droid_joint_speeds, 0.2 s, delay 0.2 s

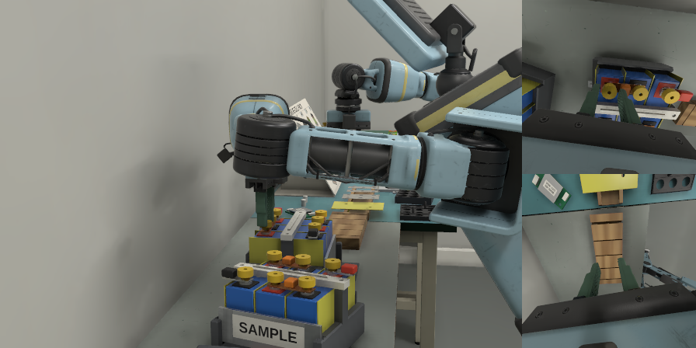R joints 153 72 -107 109 -77 98 108, 455 -399 201, 0 1 -100, -95 -32 0, 32. L joints 130 24 -91 98 97 -92 77, 505 73 143, 0 0 -100, 5 -100 0, 33. Torso joints 328. Base. Camera -34 1432 511, 37 -91 -18, -93 -37 -2

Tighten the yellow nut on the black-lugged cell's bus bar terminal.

[0.00, 0.00, 0.00, 0.01, 0.00, 0.00, 0.01, 0.71, -0.01, 0.00, 0.01, 0.01, -0.01, -0.01, 0.41, 1.00, -0.001, 0.000, 0.000, 0.00]
